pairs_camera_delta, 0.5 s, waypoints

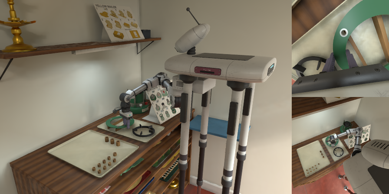R -145 218 1647, 2 95 31, -60 -24 76, 34. Base. Camera 1613, -2 -95 -31

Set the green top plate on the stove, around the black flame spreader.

position x=+29 y=-169 z=+74 rotation rx=+0.6 ry=-15.0 rz=-4.6 grip=-10 | base forward=+0 left=+0 turn_left=+0.0
